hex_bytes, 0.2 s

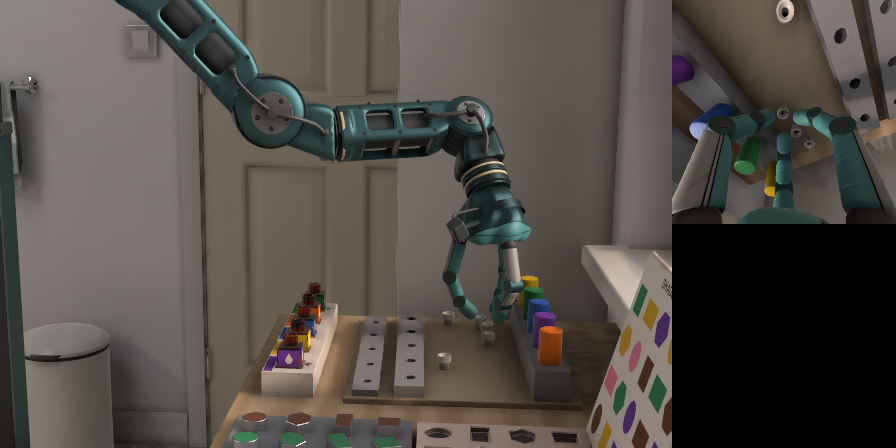R 200 363 1278, 0 100 0, -41 0 91, 27, tips 0 -22 152, 19 11 153, -19 11 153. Base. Camera 422, 0 19 98, 100 0 0

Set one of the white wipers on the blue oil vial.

7FB7F8832800800800D0E800800800800800800800800800800800800
